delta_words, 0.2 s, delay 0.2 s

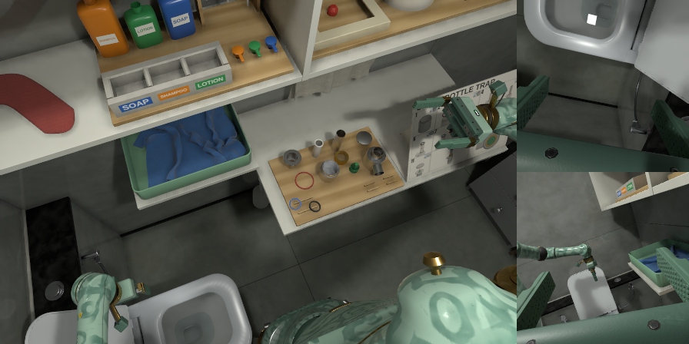R 393 664 439, -98 -11 -17, -18 10 98, 110. L -384 1023 87, 0 100 0, -94 0 -35, 110. Base. Camera 1898, -1 90 43, 100 1 0

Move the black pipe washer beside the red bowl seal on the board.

R down 38 tipaway 0 L down 37 near 1 B500500500
